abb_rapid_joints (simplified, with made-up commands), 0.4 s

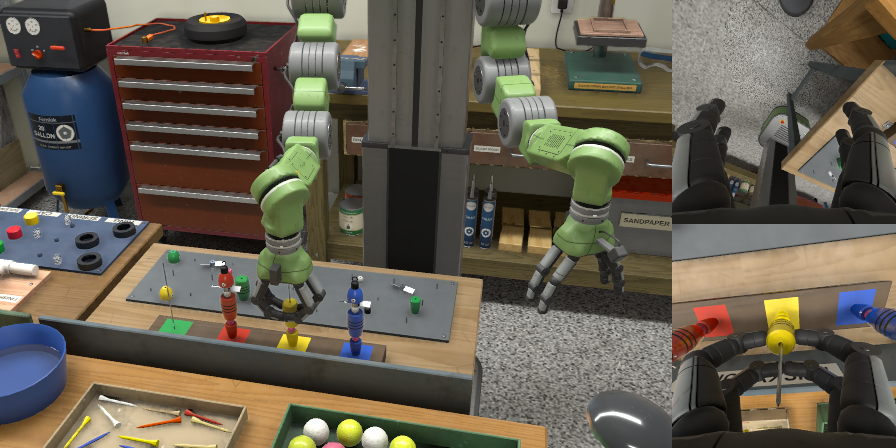R joints -8 38 5 58 135 127 56, 631 -123 100, 0 0 -100, 7 100 0, 22, tips 18 -22 131, 18 17 131, -18 7 127, -18 -7 127. L joints 20 5 63 40 127 138 -130, 538 366 162, 0 0 -100, 53 -85 -1, 126, tips 18 74 147, 18 -74 147, -18 -74 147, -18 74 147. Torso joints 825. Base. Camera 1589 222 871, -84 -22 -50, -24 97 -2
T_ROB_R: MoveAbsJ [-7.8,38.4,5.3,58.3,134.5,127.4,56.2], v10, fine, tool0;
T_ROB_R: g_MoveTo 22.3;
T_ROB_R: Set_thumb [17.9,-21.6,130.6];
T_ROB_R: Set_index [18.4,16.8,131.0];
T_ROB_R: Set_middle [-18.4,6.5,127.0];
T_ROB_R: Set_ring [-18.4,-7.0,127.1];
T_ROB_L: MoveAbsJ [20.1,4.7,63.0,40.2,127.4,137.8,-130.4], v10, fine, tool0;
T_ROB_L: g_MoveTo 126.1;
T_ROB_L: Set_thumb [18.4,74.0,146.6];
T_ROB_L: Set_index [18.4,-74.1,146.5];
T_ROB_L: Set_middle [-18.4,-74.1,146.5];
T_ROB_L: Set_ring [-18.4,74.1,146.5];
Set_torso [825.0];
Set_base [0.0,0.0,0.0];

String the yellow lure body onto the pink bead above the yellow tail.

T_ROB_R: MoveAbsJ [-7.7,38.4,5.1,58.2,134.8,126.9,56.4], v10, fine, tool0;
T_ROB_R: g_MoveTo 28.2;
T_ROB_R: Set_thumb [17.9,-24.0,130.8];
T_ROB_R: Set_index [18.4,19.5,131.3];
T_ROB_R: Set_middle [-18.4,10.3,127.3];
T_ROB_R: Set_ring [-18.4,-10.8,127.3];
Set_base [0.0,-0.1,0.0];
